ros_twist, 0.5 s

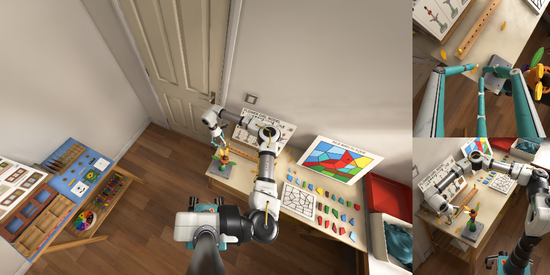R 525 -120 212, -17 -39 -91, -94 35 3, 26, tips 0 -25 200, 8 5 197, -21 12 200. Base. Camera 53 -5 1155, 49 1 -87, 2 -100 0

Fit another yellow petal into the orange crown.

twist: {linear: {x: 0.009, y: 0.000, z: -0.238}, angular: {x: -0.07, y: 0.44, z: 0.50}}
gripper: {position: 0.026}
thumb: {thumb_x: 0.000, thumb_y: 0.000, thumb_z: 0.000}
index: {index_x: 0.000, index_y: 0.000, index_z: 0.000}
middle: {middle_x: 0.000, middle_y: 0.000, middle_z: 0.000}
cmd_vel: {linear: {x: 0.000, y: 0.000}, angular: {z: 0.000}}
